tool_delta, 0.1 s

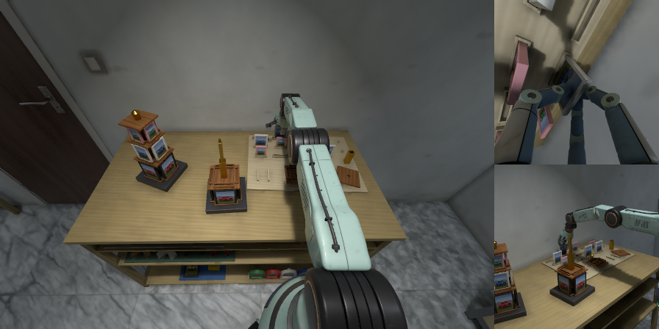R 182 675 894, 2 87 49, 4 -49 87, 7, tips 0 -19 147, 7 5 147, -6 4 147. Base. Head -34 47. Camera 764, 0 74 68, 100 0 0

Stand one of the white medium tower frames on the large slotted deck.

R500500500500500500493t500507497i493496496m508495495 B500500500
